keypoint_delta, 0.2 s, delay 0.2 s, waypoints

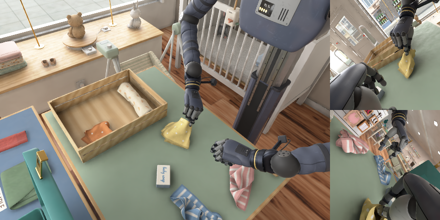R 128 721 617, -24 88 -40, 22 -35 -91, 0, tips 14 38 125, 17 51 126, 7 45 63, -10 43 56, -22 42 51. L 215 686 436, -31 93 21, 76 38 -54, 30, tips 15 -16 124, 15 -78 125, 7 -44 75, -10 -40 66, -22 -40 59. Base. Camera 1604, 2 72 69, 100 -3 0

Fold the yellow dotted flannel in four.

R539523506484496500487493492t503523491i505477490m500500500r500500500l500500500 L500500500503501499496498503t500501500m500500500l500500500 B499500501
